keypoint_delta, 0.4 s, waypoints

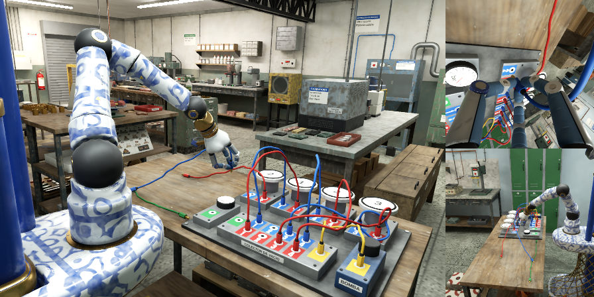R 38 346 1067, 48 81 33, 67 -58 46, 10, tips 0 -15 143, 12 4 144, -11 4 144. Base. Camera 1363, 1 26 96, 100 -3 0

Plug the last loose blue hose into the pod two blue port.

R574576511516491502510494495t500515492i474488482m525488482 B500500500
